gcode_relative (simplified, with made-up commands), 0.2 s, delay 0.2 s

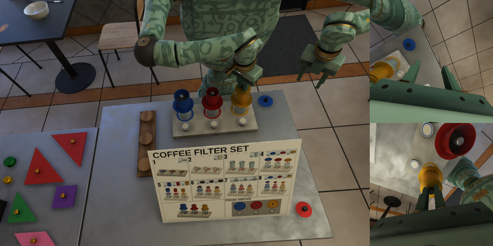R 361 44 182, -11 10 -99, -68 -73 0, 15. L 360 265 203, -1 0 -100, 54 84 -1, 54. Base. Camera 912 -77 838, -51 -11 -85, -6 99 -9

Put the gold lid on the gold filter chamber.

T1 G91 G1 X-0.6 Y1.5 Z-1.9 A-2.0 B-2.3 C-0.2 S9.3
